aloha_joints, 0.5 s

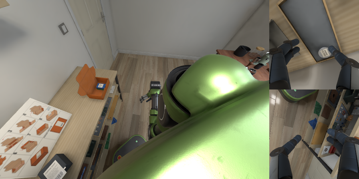R joints 44 -8 113 -5 -103 -115, 343 -382 804, 20 54 -82, 28 77 57, 68, tips 0 -43 146, 12 42 147, -12 41 146. L joints 52 31 79 -25 -84 -138, 415 715 898, 0 -8 -100, -14 99 -8, 76, tips 0 47 145, 12 -46 147, -12 -46 147. Torso joints 609. Base. Camera 88 -44 1603, 44 -36 -82, -64 -77 0
[0.910, 0.533, 1.384, -0.438, -1.466, -2.403, 0.61, 0.000, 0.047, 0.145, 0.012, -0.046, 0.147, -0.012, -0.046, 0.147, 0.767, -0.132, 1.970, -0.079, -1.797, -2.009, 0.54, 0.000, -0.043, 0.146, 0.012, 0.042, 0.147, -0.012, 0.041, 0.146, 0.609, 0.000, 0.000, 0.000]

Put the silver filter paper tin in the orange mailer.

[0.886, 0.733, 0.944, -0.524, -1.210, -2.248, 0.61, 0.000, 0.047, 0.145, 0.012, -0.047, 0.147, -0.012, -0.047, 0.147, 0.767, -0.132, 1.970, -0.080, -1.797, -2.009, 0.54, 0.000, -0.043, 0.146, 0.012, 0.042, 0.147, -0.012, 0.041, 0.147, 0.609, 0.000, 0.000, 0.000]
